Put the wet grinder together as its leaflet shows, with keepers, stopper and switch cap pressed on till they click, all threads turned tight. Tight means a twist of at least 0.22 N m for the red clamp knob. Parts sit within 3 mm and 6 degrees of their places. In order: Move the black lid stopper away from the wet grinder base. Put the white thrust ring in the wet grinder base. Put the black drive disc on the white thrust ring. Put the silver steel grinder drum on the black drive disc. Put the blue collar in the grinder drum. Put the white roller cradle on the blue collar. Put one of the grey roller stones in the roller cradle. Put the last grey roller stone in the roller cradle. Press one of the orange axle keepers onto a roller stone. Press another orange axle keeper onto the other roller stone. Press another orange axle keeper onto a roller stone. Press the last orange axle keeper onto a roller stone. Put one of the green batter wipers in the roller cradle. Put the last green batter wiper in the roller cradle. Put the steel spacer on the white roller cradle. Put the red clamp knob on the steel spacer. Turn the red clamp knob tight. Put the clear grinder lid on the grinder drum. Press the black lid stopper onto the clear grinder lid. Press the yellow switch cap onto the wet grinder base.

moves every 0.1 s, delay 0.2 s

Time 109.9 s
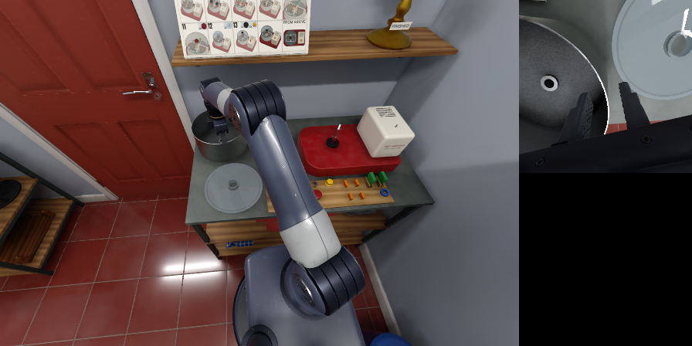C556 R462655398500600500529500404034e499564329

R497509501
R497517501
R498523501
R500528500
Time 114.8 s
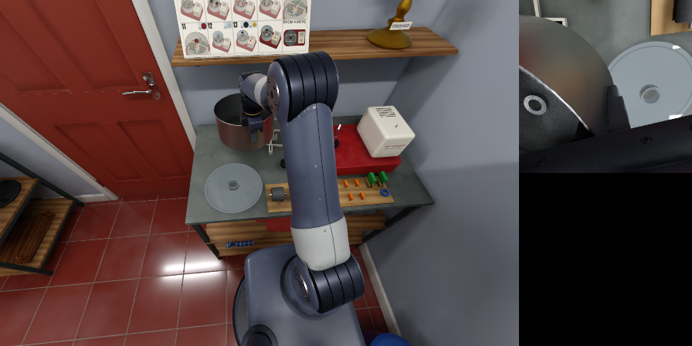C556 R499645390500600499527499404009e519546319

R539473494
R539473494508501502500
R538474494
R533476495507501502500
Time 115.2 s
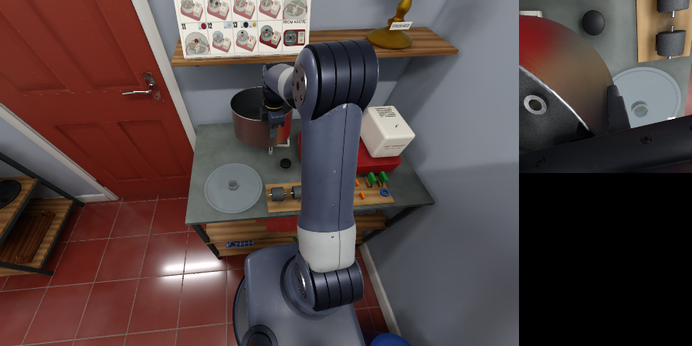C556 R516636386500600499525499403009e528539312

R526480497
R522483498
R525482497
R531480497507501503500
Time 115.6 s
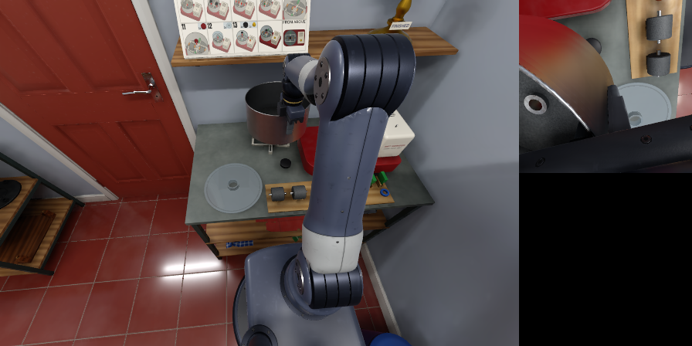C556 R529630384500600499524499403009e533536308

R538479497508502502500
R542480497
R542481497507502502500
R542482497
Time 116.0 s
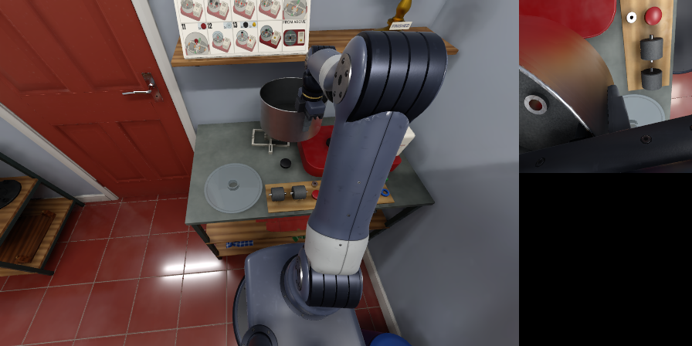C556 R545624382500600500523500403009e538534304

R542482499
R539483498508501501500
R533486499
R532487499
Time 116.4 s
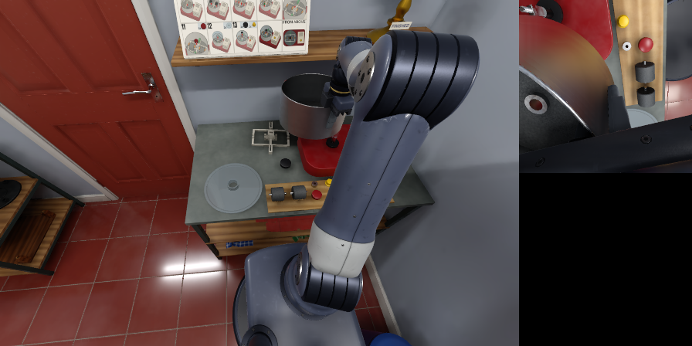C556 R563619380500600500521500402009e544534302

R536487499507501502500
R538488498
R539490498
R534496499
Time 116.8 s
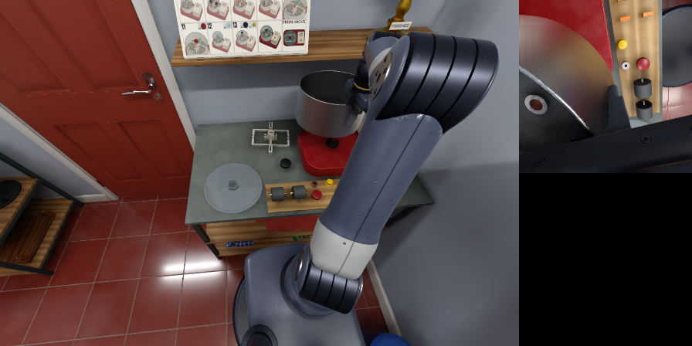C556 R579616379500600500520500402009e550535303

R527505499507501502500
R518510500
R508510500
R500505501
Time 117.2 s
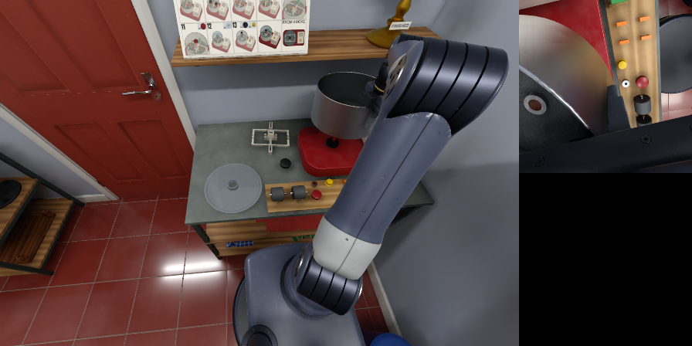C556 R593621378500600500518500402009e556538306

hold
hold
hold
R499493501508500502500
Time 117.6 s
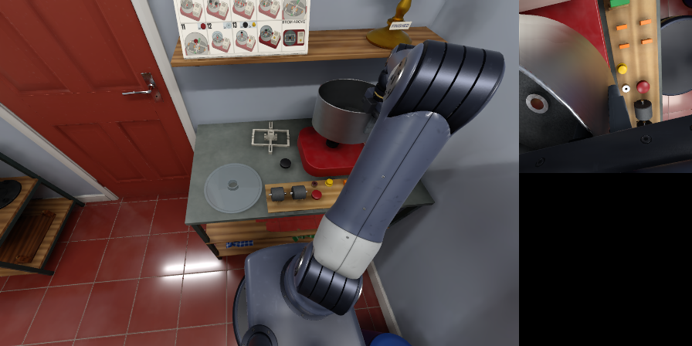C556 R592623378500600500519500402011e556539307

hold
hold
hold
hold
R498493502
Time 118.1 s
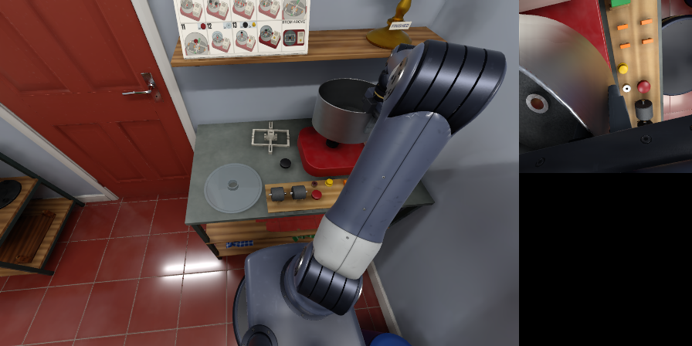C556 R592623378500600500519500402011e556539306

R497493503
hold
R498493501
hold
hold
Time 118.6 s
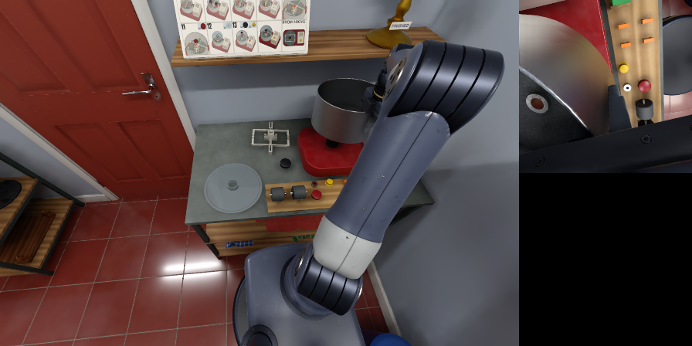C556 R592623379500600500519500402011e556539307

R500493504
R501494507
R502497508508500502500
R501499507
R500500504
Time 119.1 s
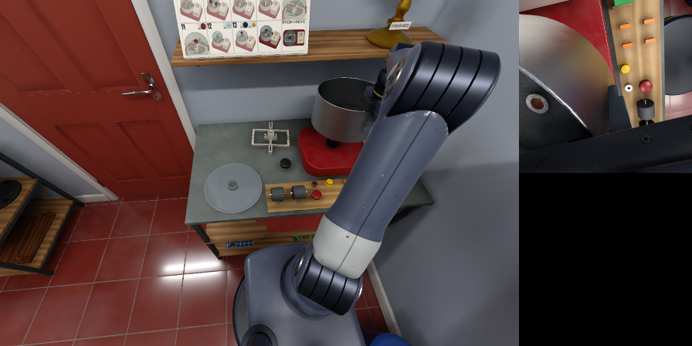C556 R592624381500600500519500402010e557540308

R499502502
R499504500
R499505501
R499503501
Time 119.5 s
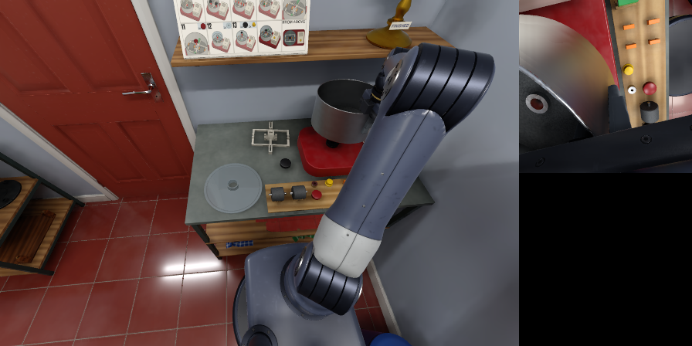C556 R593627382500600501519501402010e558541310

R499501501
R499497501
hold
hold
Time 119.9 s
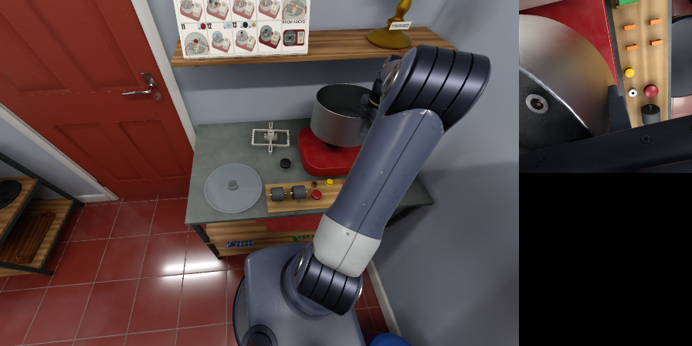C556 R593631382500600501519501402010e558542311

R498493501
R497493502
R496495503
R497497502
R499498501
R500498501
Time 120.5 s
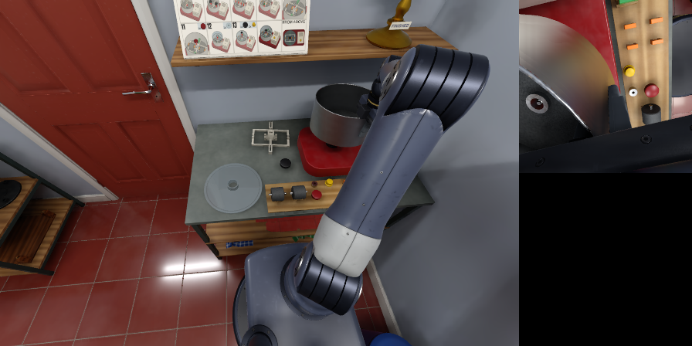C556 R592631382500600501519501402010e558542311

R499498501
R499498501
R499498501
R499498500
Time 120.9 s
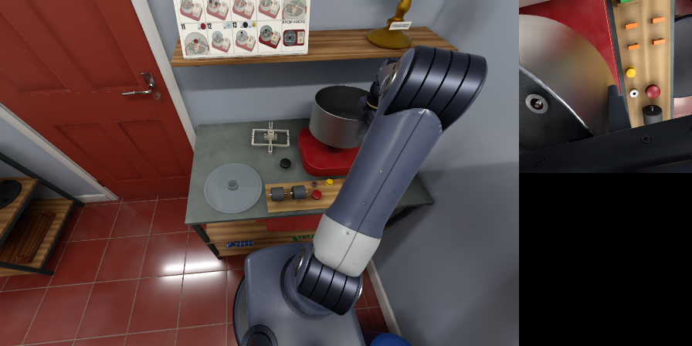C556 R592634382500600501519501402010e558542312

R499497500
R499497500
R499498500
R500499500
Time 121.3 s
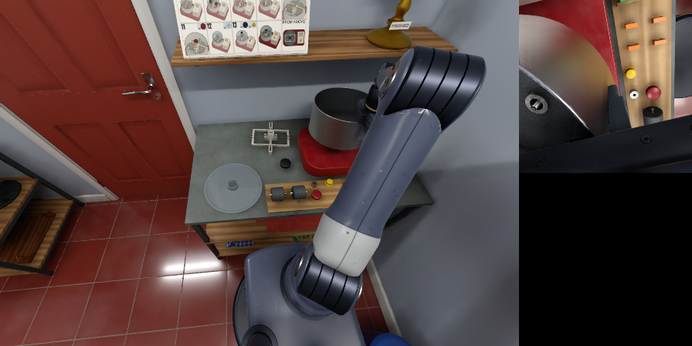C556 R592636382500600501519501402010e558543312

R500498500
R499498500
R499498499507500501500
R499498500
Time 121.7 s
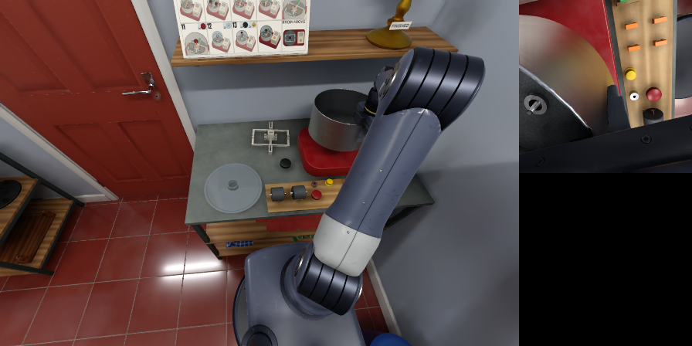C556 R592638381500600501519501402009e559543312

R499498500
R499499500
R499499500
R500498500
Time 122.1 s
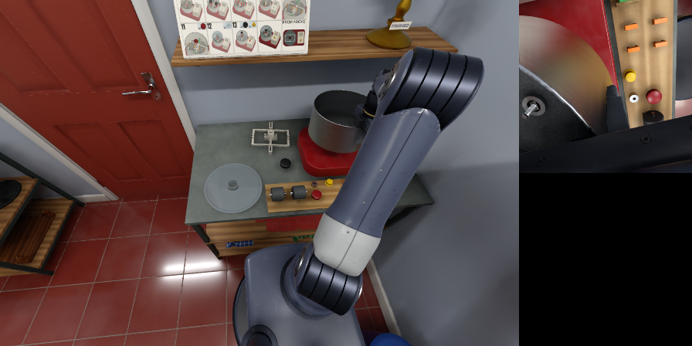C556 R592640381500600501519501402007e559543313

R500498500
R499498500
R499497500
hold
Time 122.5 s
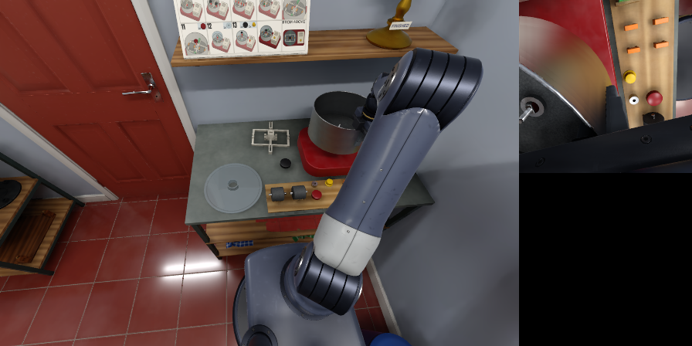C556 R592643380500600501519501402005e559544313

hold
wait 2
R499494501508500502500
R499495501
R499496501
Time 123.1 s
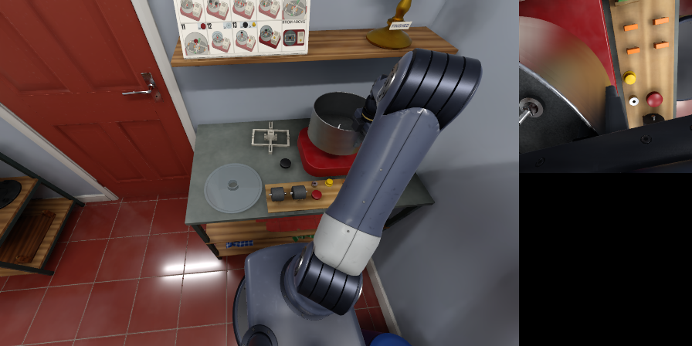C556 R592643380500600501519501402005e560544313

R499498501
R499499501
R499499501
R499499501
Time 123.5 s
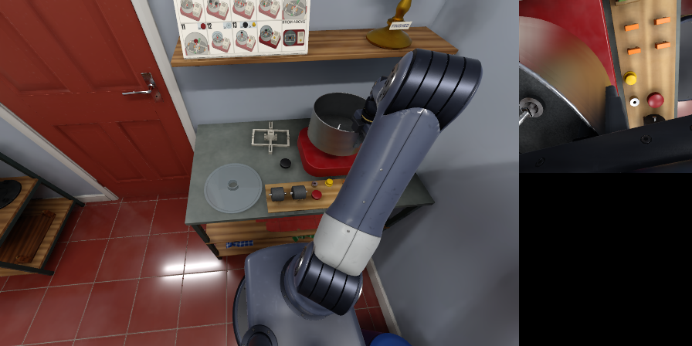C556 R592645380500600501519501402004e560544314

R499499501
R499498501
R499498501
R499498501
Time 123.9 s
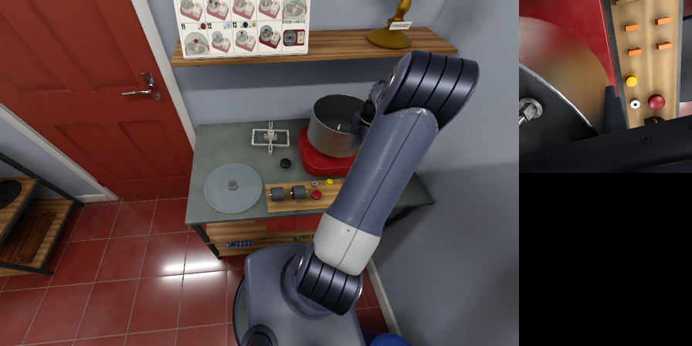C556 R592647380500600501519501402004e560545315

R499498501
R499498501
R499498501
R499499501
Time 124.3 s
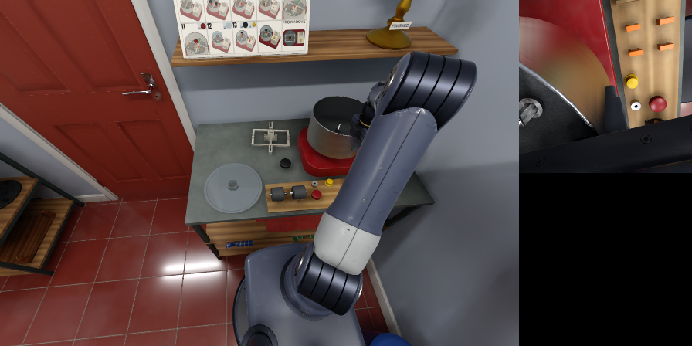C556 R592649380500600501519501402004e561546315

R499498501
R499498501
R499498501
R499499501
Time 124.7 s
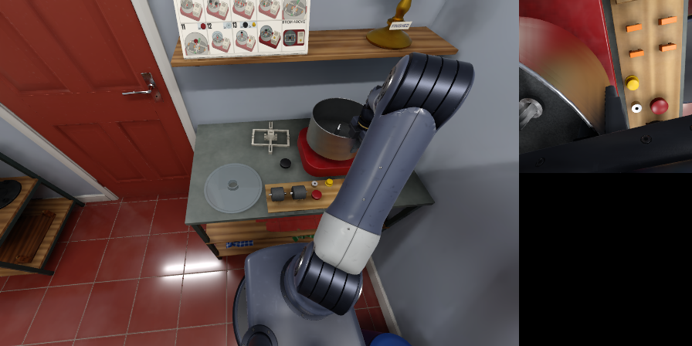C556 R592652380500600501519501402004e561547316

R499499501
R499498501
R499497501
hold
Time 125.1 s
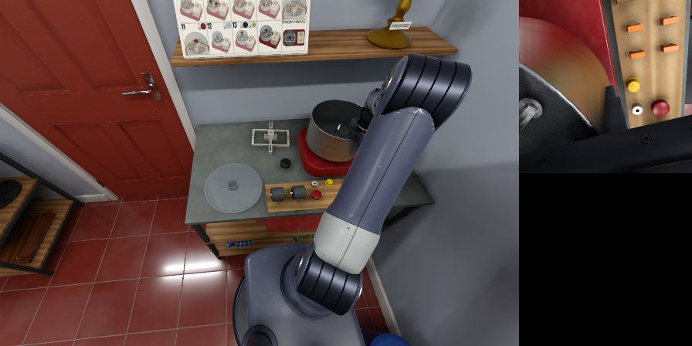C556 R592654380500600501519501402004e562548317

hold
hold
R499495501
R499501501501500500518
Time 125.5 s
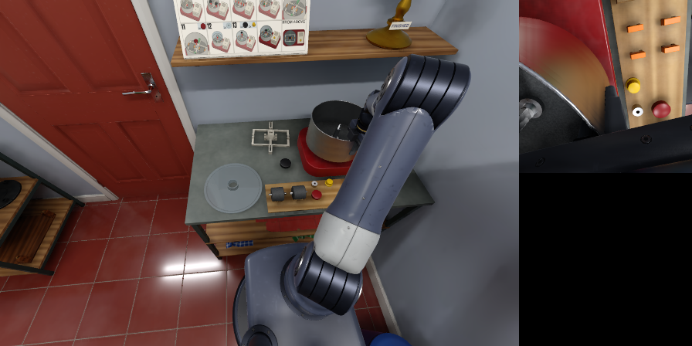C556 R593655380500600501519501402004e562548317

hold
hold
R499501498502500501500
hold
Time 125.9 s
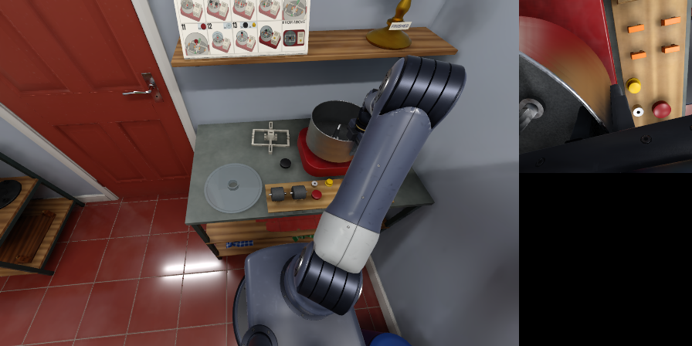C556 R593655381501600501519501402022e562548318

R499499499
R500497499
R500492499
R500487499
